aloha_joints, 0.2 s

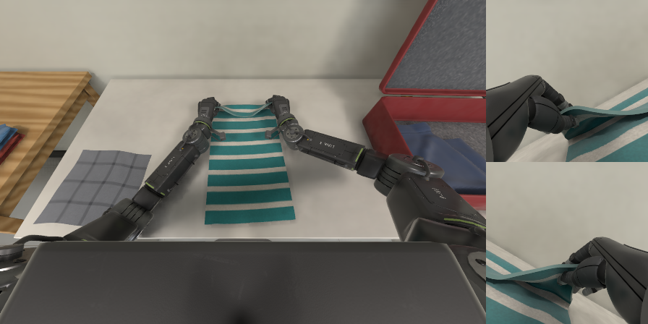R joints 51 37 -81 86 -52 -39 127, 661 -103 805, 74 31 -59, 62 3 79, 0, tips 13 39 105, 20 47 107, 1 45 107, -11 38 102, -23 40 92. L joints 22 20 -35 89 -48 -23 85, 651 102 804, 77 -25 -59, -62 -3 -79, 0, tips 13 -32 105, 18 -42 106, 3 -45 107, -11 -38 102, -24 -40 92. Torso joints 631. Base. Head 0 60. Camera 120 0 1284, 50 0 -87, 0 -100 0
[0.383, 0.347, -0.611, 1.546, -0.834, -0.393, 1.485, 0.00, 0.013, -0.032, 0.105, 0.018, -0.042, 0.106, 0.003, -0.045, 0.107, -0.011, -0.038, 0.102, -0.024, -0.040, 0.092, 0.897, 0.638, -1.417, 1.493, -0.907, -0.682, 2.216, 0.00, 0.013, 0.039, 0.105, 0.020, 0.047, 0.107, 0.001, 0.045, 0.107, -0.011, 0.038, 0.102, -0.023, 0.040, 0.092, 0.631, 0.000, 0.000, 0.000, 0.002, 1.048]

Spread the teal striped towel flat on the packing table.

[0.429, 0.403, -0.704, 1.546, -0.870, -0.449, 1.604, 0.00, 0.016, -0.063, 0.091, 0.016, -0.028, 0.099, 0.004, -0.035, 0.101, -0.011, -0.038, 0.102, -0.024, -0.040, 0.092, 0.897, 0.638, -1.417, 1.492, -0.908, -0.682, 2.217, 0.00, 0.016, 0.069, 0.089, 0.016, 0.027, 0.098, 0.004, 0.034, 0.101, -0.010, 0.038, 0.102, -0.023, 0.040, 0.092, 0.631, 0.000, 0.000, 0.000, 0.000, 1.048]
